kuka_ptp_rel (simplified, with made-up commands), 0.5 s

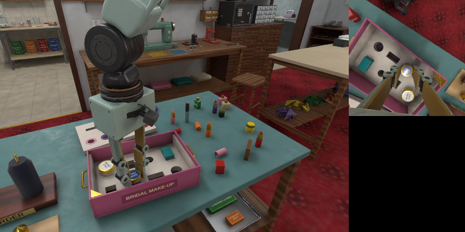R joints -47 59 86 0 34 23, 638 648 58, 1 1 -100, -40 92 0, 39. Torso joints 235. Camera 228 739 478, 76 -41 -50, -47 -88 0

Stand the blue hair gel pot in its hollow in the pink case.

PTP_REL {A1 0.00, A2 0.29, A3 -0.06, A4 0.00, A5 -0.23, A6 0.00}
GRIP(31.0)
